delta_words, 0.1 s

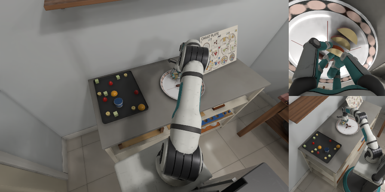R 270 759 781, 0 100 -1, 100 0 8, 37, tips 0 -32 146, -20 7 93, 20 27 146, -8 12 147, -13 -4 147. Base. Camera 1640, 0 79 61, 100 0 0

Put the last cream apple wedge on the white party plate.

R left 1 down 16 tipaway 0 close 15t500506497i500500500m494494497r503497498l505500498 B500500500
